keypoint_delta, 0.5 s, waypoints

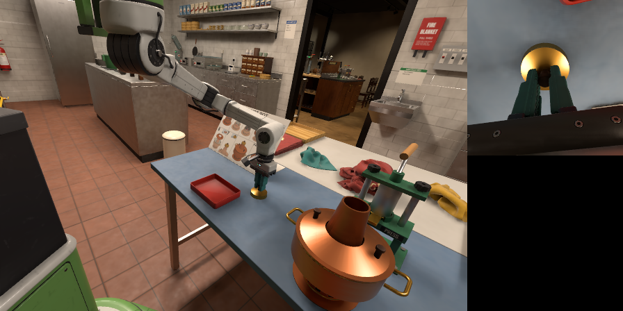R 147 484 722, 0 100 0, -67 0 74, 17. Base. Camera 525, 4 44 90, 100 -8 0

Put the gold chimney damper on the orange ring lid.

R505473489491500511513500486 B500500500
